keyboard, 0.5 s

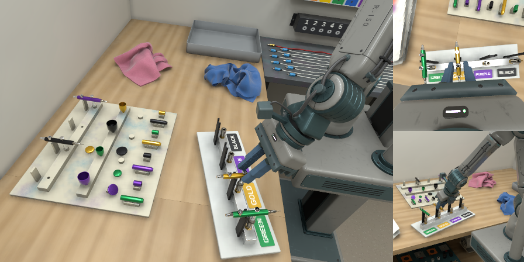R 148 430 325, -47 88 -6, -14 -1 99, 24. Base. Camera 1341, 7 70 71, 100 -9 0

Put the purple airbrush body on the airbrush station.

> a59 r42 w40 k1 e2 l2 z9
